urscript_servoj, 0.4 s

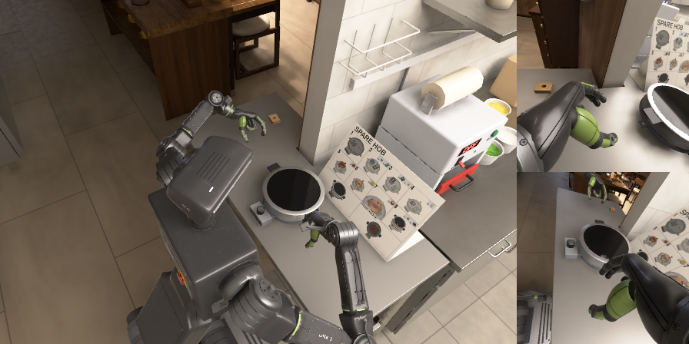R joints 45 36 -44 125 73 -81 17, 351 -37 148, -23 16 -96, 54 84 1, 61, tips 14 9 124, 23 84 125, 6 85 125, -10 40 66, -21 39 60. L joints 14 54 15 68 99 -81 -9, 460 471 111, 0 -74 -67, -100 -1 1, 62, tips 15 -8 125, 23 -85 125, 6 -86 125, -10 -40 66, -22 -40 59. Torso joints 458. Base. Camera -133 -484 1205, 35 54 -76, 85 -52 2
servoj([0.7795, 0.6283, -0.7603, 2.1869, 1.2732, -1.4126, 0.2938]) # right
rq_move(94) # right
set_thumb([0.014, 0.009, 0.124]) # right
set_index([0.023, 0.084, 0.125]) # right
set_middle([0.006, 0.085, 0.125]) # right
set_ring([-0.010, 0.040, 0.066]) # right
set_little([-0.021, 0.039, 0.060]) # right
servoj([0.2359, 0.9386, 0.2704, 1.1884, 1.7216, -1.4089, -0.1567]) # left
rq_move(90) # left
set_thumb([0.015, -0.008, 0.125]) # left
set_index([0.023, -0.085, 0.125]) # left
set_middle([0.006, -0.086, 0.125]) # left
set_ring([-0.010, -0.040, 0.066]) # left
set_little([-0.022, -0.040, 0.059]) # left
set_torso([0.458])
set_base([0.000, 0.000, 0.0000])

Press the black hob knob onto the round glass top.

servoj([0.6477, 0.8171, -0.6373, 2.1390, 1.4120, -1.3260, 0.1555]) # right
rq_move(93) # right
set_thumb([0.015, 0.009, 0.124]) # right
set_index([0.023, 0.085, 0.125]) # right
set_little([-0.021, 0.039, 0.059]) # right
servoj([0.2395, 0.9385, 0.2681, 1.1824, 1.7213, -1.4100, -0.1599]) # left
set_middle([0.006, -0.085, 0.125]) # left
set_little([-0.021, -0.040, 0.059]) # left
set_base([0.000, 0.000, -0.0002])
